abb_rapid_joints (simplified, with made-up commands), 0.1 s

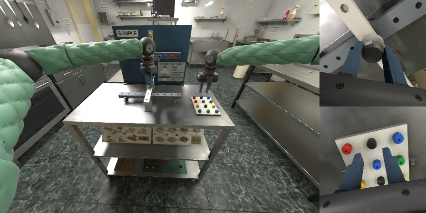R joints 122 47 -124 102 -71 77 -132, 787 -292 76, 0 0 -100, -3 -100 0, 32. L joints 104 34 -93 100 101 -93 -163, 772 69 132, 0 0 -100, -76 -65 0, 32. Torso joints 536. Camera 150 -2 429, 80 1 -61, 1 -100 0
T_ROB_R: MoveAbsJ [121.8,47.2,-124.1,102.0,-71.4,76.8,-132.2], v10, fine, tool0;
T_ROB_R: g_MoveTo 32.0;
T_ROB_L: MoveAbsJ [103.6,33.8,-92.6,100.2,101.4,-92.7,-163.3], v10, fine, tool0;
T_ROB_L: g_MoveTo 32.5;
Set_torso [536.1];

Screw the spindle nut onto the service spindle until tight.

T_ROB_L: MoveAbsJ [103.5,33.9,-92.7,100.2,101.4,-92.8,-163.7], v20, fine, tool0;
T_ROB_L: g_MoveTo 0.0;
